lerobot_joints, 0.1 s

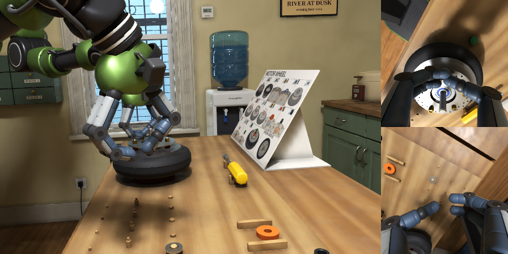R joints 33 -3 107 36 -86 119, 444 -381 169, 0 0 -100, -85 -52 0, 16, tips 0 -17 130, 12 16 131, -12 16 131. L joints -40 -3 98 -38 -82 -106, 419 28 108, 1 0 -100, 85 53 0, 0, tips 0 6 127, 12 0 127, -12 -12 131. Torso joints 838. Base. Camera 486 -801 284, 7 98 -18, 100 -8 -4
{"right_j1.pos": 33.0, "right_j2.pos": -2.6, "right_j3.pos": 107.1, "right_j4.pos": 35.5, "right_j5.pos": -85.7, "right_j6.pos": 118.8, "right_grip.pos": 13, "right_thumb_x.pos": 0.0, "right_thumb_y.pos": -17.2, "right_thumb_z.pos": 129.6, "right_index_x.pos": 11.5, "right_index_y.pos": 15.6, "right_index_z.pos": 130.6, "right_middle_x.pos": -11.5, "right_middle_y.pos": 15.7, "right_middle_z.pos": 130.8, "left_j1.pos": -39.7, "left_j2.pos": -3.3, "left_j3.pos": 97.7, "left_j4.pos": -38.3, "left_j5.pos": -81.7, "left_j6.pos": -106.5, "left_grip.pos": 0, "left_thumb_x.pos": 0.0, "left_thumb_y.pos": 6.4, "left_thumb_z.pos": 127.2, "left_index_x.pos": 11.5, "left_index_y.pos": -0.4, "left_index_z.pos": 126.7, "left_middle_x.pos": -11.5, "left_middle_y.pos": -11.6, "left_middle_z.pos": 131.0, "t1.pos": 837.7, "forward.pos": 0.0, "left.pos": 0.0, "turn_left.pos": 0.0}

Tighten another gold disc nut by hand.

{"right_j1.pos": 33.0, "right_j2.pos": -2.4, "right_j3.pos": 107.0, "right_j4.pos": 35.5, "right_j5.pos": -85.8, "right_j6.pos": 118.9, "right_grip.pos": 13, "right_thumb_x.pos": 0.0, "right_thumb_y.pos": -16.7, "right_thumb_z.pos": 129.9, "right_index_x.pos": 11.5, "right_index_y.pos": 15.5, "right_index_z.pos": 130.7, "right_middle_x.pos": -11.5, "right_middle_y.pos": 16.0, "right_middle_z.pos": 130.9, "left_j1.pos": -38.1, "left_j2.pos": -5.7, "left_j3.pos": 99.1, "left_j4.pos": -33.3, "left_j5.pos": -70.7, "left_j6.pos": -121.3, "left_grip.pos": 0, "left_thumb_x.pos": 0.0, "left_thumb_y.pos": -8.6, "left_thumb_z.pos": 117.2, "left_index_x.pos": 11.5, "left_index_y.pos": 3.9, "left_index_z.pos": 123.0, "left_middle_x.pos": -11.5, "left_middle_y.pos": 5.4, "left_middle_z.pos": 122.0, "t1.pos": 836.9, "forward.pos": -0.1, "left.pos": -0.1, "turn_left.pos": 0.0}
